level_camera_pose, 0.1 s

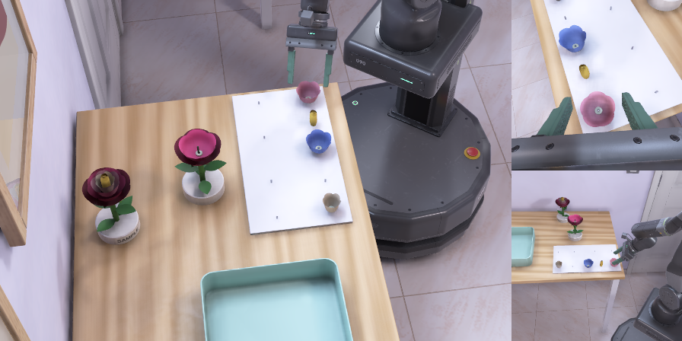R 62 1401 1341, -10 79 -61, -99 0 16, 69. Camera 1477, -3 79 61, 100 4 0
R516850585490579439401500516069

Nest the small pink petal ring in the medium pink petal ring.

R516852585489579439401500517069
